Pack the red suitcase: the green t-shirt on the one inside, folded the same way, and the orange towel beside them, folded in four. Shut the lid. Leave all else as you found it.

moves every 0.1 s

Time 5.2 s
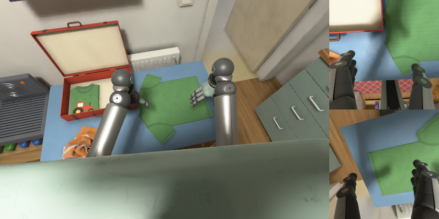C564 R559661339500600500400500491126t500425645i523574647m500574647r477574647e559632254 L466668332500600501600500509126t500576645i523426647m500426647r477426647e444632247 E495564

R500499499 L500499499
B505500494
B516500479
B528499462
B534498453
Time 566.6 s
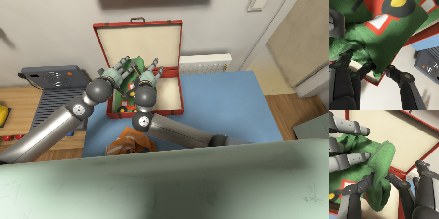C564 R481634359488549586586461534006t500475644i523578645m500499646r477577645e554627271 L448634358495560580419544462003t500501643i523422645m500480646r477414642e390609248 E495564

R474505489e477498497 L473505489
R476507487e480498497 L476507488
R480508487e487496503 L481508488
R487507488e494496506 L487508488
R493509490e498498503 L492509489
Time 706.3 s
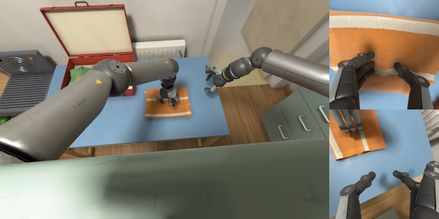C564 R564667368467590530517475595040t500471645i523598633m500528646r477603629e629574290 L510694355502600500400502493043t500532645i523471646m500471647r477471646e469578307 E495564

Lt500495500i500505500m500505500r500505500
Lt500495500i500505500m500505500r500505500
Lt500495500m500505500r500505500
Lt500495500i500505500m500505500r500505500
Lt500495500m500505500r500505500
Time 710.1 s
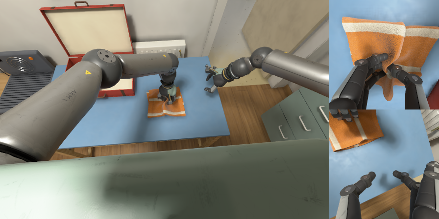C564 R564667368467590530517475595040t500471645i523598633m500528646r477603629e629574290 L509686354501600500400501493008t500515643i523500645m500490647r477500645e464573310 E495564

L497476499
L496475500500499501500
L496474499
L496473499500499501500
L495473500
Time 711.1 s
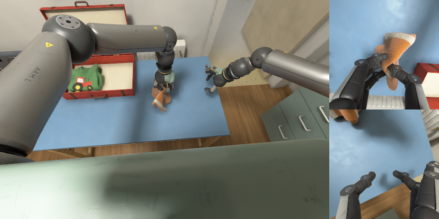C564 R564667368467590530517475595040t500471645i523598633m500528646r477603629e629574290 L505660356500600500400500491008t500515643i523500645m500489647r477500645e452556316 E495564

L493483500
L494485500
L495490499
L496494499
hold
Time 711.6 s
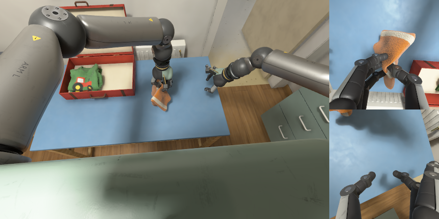C564 R564667368467590530517475595040t500471645i523598633m500528646r477603629e629574290 L502655356500600500400500491008t500515643i523500645m500489647r477500645e448552316 E495564

hold
L500500499
hold
hold
hold
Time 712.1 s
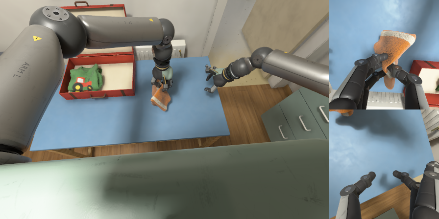C564 R564667367467590530517475595040t500471645i523598633m500528646r477603629e629574290 L502655356500600500400500491008t500515643i523500645m500489647r477500645e448552316 E495564

hold
hold
hold
hold
hold
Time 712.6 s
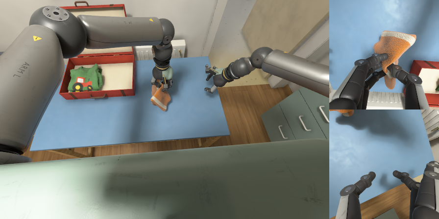C564 R564667367467590530517475595040t500471645i523598633m500528646r477603629e629574290 L502655356500600500400500491008t500515643i523500645m500489647r477500645e448552316 E495564

hold
hold
hold
hold
hold
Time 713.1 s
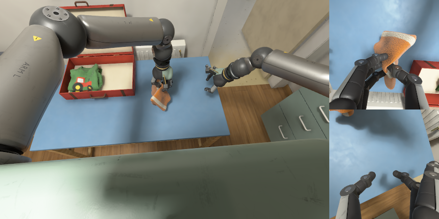C564 R564667368467590530517475595040t500471645i523598633m500528646r477603629e629574290 L502655356500600500400500491008t500515643i523500645m500489647r477500645e448552316 E495564

hold
hold
hold
hold
hold
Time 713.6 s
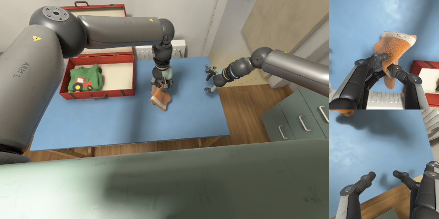C564 R564667367467590530517475595040t500471645i523598633m500528646r477603629e629574290 L502655356500600500400500491008t500515643i523500645m500489647r477500645e448552316 E495564

hold
hold
hold
hold
hold
hold
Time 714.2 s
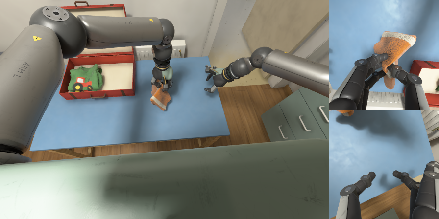C564 R564667367467590530517475595040t500471645i523598633m500528646r477603629e629574290 L502655356500600500400500491008t500515643i523500645m500489647r477500645e448552316 E495564

hold
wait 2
Lt500491500i500496500m500508497r500496500
Lt500490499
Lt500489498i500496500r500496500
Lt500489497i500495500r500496500
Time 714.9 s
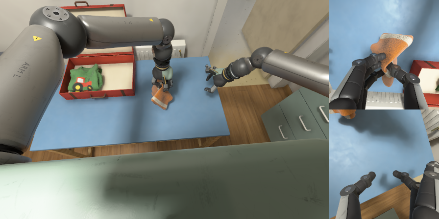C564 R564667367467590530517475595040t500471645i523598633m500528646r477603629e629574290 L502655356500600500400500491008t500513645i523495645m500487648r477495645e448552316 E495564

Li500495500r500495500
Li500494500m500510496r500495500
Li500494501r500494501
Li500494501m500510496r500493501
hold
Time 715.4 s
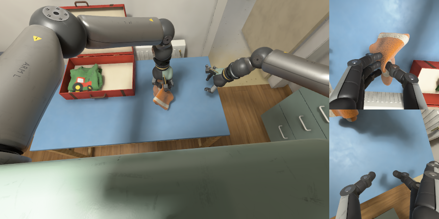C564 R564667368467590530517475595040t500471645i523598633m500528646r477603629e629574290 L503655356500600500400500491007t500511645i523487646m500486648r477488646e448552316 E495564

hold
Lm500510496
hold
hold
hold
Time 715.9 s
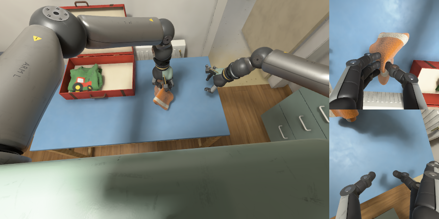C564 R564667367467590530517475595040t500471645i523598633m500528646r477603629e629574290 L502655356500600500400500491007t500510645i523484647m500485648r477484647e448552316 E495564

hold
hold
hold
hold
hold
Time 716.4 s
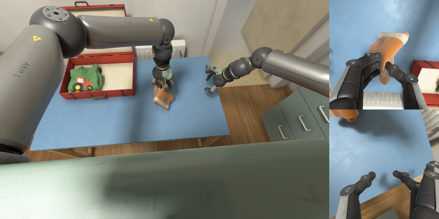C564 R564667368467590530517475595040t500471645i523598633m500528646r477603629e629574290 L502655356500600500400500491007t500510645i523484647m500485648r477484647e448552316 E495564

hold
hold
hold
hold
hold
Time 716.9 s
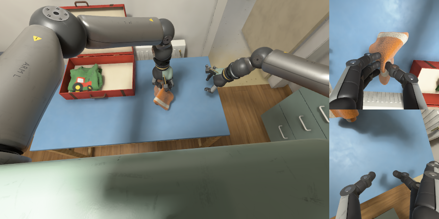C564 R564667367467590530517475595040t500471645i523598633m500528646r477603629e629574290 L502655356500600500400500491007t500510645i523484647m500485648r477484647e448552316 E495564

hold
hold
hold
hold
B501500500
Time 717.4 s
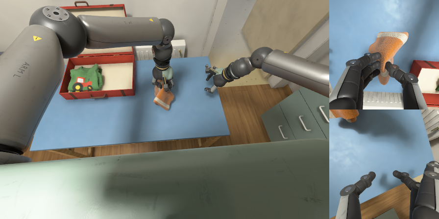C564 R564667368467590530517475595040t500471645i523598633m500528646r477603629e629574290 L502655356500600500400500491007t500510645i523484647m500485648r477484647e448552316 E495564

B508503500
B519508500
B530513500
B538517500
B544519499
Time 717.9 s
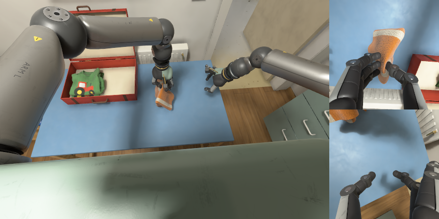C564 R564667369467590530517474595040t500471645i523598633m500528646r477603629e626574294 L502655357500600501400500492007t500510645i523484647m500485648r477484647e446552320 E495564

B546519499
B544519500
L501497496500500500500 B539517500
B530513499
B520508500
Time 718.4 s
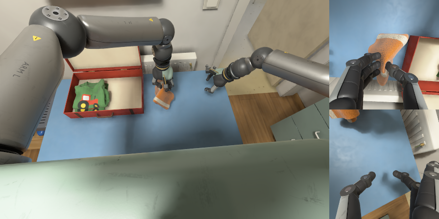C565 R565667367468590530517475595040t500471645i523598633m500528646r477603629e630574288 L503655355500600500400500491007t500510645i523484647m500485648r477484647e449552315 E495564

B509503500
hold
hold
hold
hold
